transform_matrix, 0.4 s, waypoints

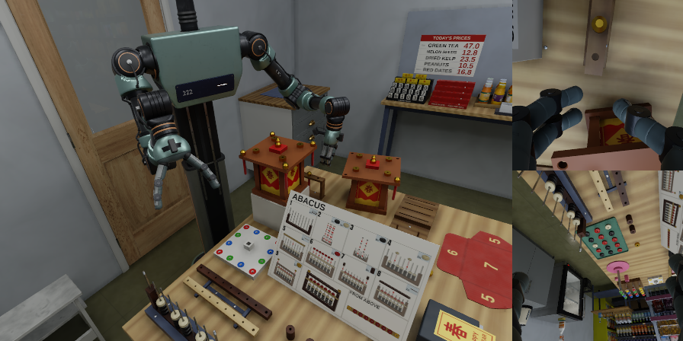R 541 -238 398, 56 0 -83, 0 100 0, 126, tips 0 -75 146, 12 74 147, -12 74 147. L 379 388 200, -8 -4 -100, -44 90 0, 28, tips 0 23 146, 12 -22 147, -12 -22 146. Base. Camera 1142 -350 795, -76 39 -52, 50 86 -8
right matrix: -0.826 0.001 0.564 0.541 0.000 1.000 -0.002 -0.238 -0.564 -0.001 -0.826 0.398; gripper: 0.126; thumb: 0.000 -0.075 0.146; index: 0.012 0.074 0.147; middle: -0.012 0.074 0.147
left matrix: -0.895 -0.438 -0.079 0.379 -0.437 0.899 -0.036 0.388 0.087 0.002 -0.996 0.200; gripper: 0.028; thumb: 0.000 0.023 0.146; index: 0.012 -0.022 0.147; middle: -0.012 -0.022 0.146
base: 0.000 0.000 0.000

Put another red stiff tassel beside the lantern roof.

right matrix: -0.826 0.001 0.564 0.541 0.000 1.000 -0.002 -0.238 -0.564 -0.002 -0.826 0.398
left matrix: -0.912 -0.372 -0.172 0.261 -0.366 0.928 -0.065 0.336 0.184 0.004 -0.983 0.153
